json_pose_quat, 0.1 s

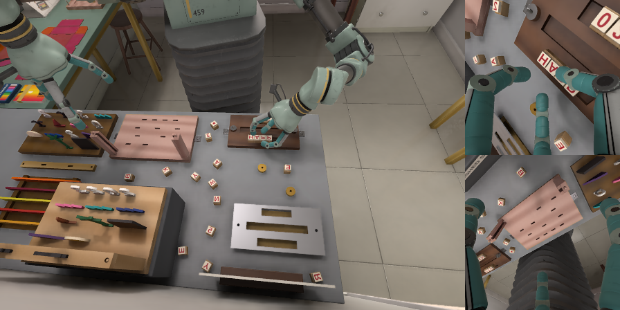R 380 -359 281, 0 0 -100, -99 -17 0, 142, tips 0 -82 147, 71 41 147, -71 41 147. L 435 78 64, -10 -59 -80, -75 57 -33, 37, tips 0 27 146, 22 -13 146, -23 -14 146. Base. Camera 812 -41 640, -49 3 -87, 18 98 -7
{"right": {"position": [0.380, -0.359, 0.281], "rotation": [0.000, 0.765, -0.644, -0.002], "gripper": 0.142, "thumb": [0.000, -0.082, 0.147], "index": [0.071, 0.041, 0.147], "middle": [-0.071, 0.041, 0.147]}, "left": {"position": [0.435, 0.078, 0.064], "rotation": [0.170, 0.382, -0.870, 0.262], "gripper": 0.037, "thumb": [0.000, 0.027, 0.146], "index": [0.022, -0.013, 0.146], "middle": [-0.023, -0.014, 0.146]}, "base": [0.000, 0.000, 0.000]}

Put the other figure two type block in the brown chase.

{"right": {"position": [0.380, -0.360, 0.281]}, "left": {"position": [0.445, 0.021, 0.066], "rotation": [0.095, 0.294, -0.934, 0.180], "gripper": 0.038, "index": [0.023, -0.013, 0.146]}}
